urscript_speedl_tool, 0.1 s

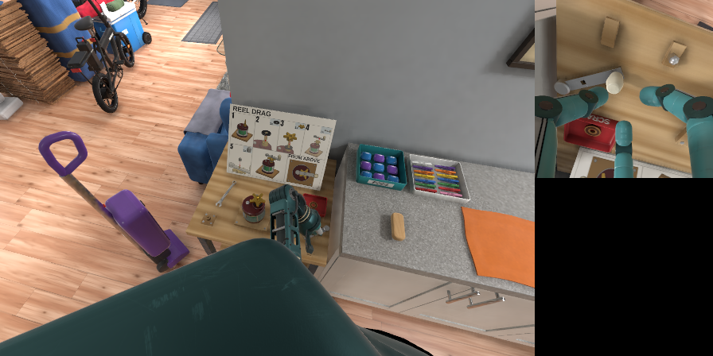R 128 812 366, 9 98 18, -90 0 43, 37, tips 0 -27 153, 24 14 153, -23 13 153. Base. Head 66 54. Camera 884, 0 81 59, 100 0 0

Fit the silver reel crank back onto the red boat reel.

speedl(in_tool([-0.009, -0.021, 0.016, 0.00, 0.34, 1.45]), a=5)
rq_move(191)
set_thumb([0.000, 0.000, 0.000])
set_index([0.000, 0.000, 0.000])
set_middle([0.000, 0.000, 0.000])
set_base([0.000, 0.000, 0.00])
set_head([0.00, 0.00])
